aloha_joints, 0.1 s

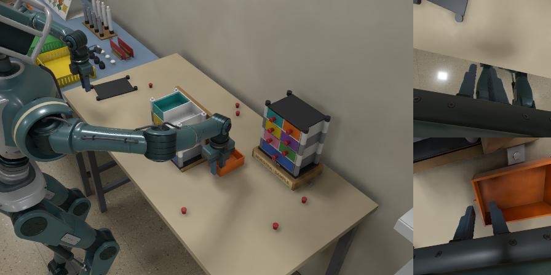R joints 96 49 -120 72 -78 67 110, 534 -377 26, 0 0 -100, 100 -1 0, 26. L joints 102 62 -101 134 -86 86 -109, 324 216 137, 0 0 -100, -1 -100 0, 20. Torso joints 401. Base. Camera -140 -1168 1088, 46 59 -66, 80 -61 2
[1.783, 1.078, -1.771, 2.338, -1.505, 1.498, -1.900, 0.19, 1.668, 0.858, -2.091, 1.260, -1.360, 1.168, 1.926, 0.24, 0.401, 0.000, 0.000, 0.000]

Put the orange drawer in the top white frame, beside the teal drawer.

[1.782, 1.077, -1.771, 2.338, -1.505, 1.498, -1.901, 0.19, 1.668, 0.858, -2.091, 1.260, -1.360, 1.168, 1.925, 0.00, 0.401, 0.000, 0.000, 0.000]
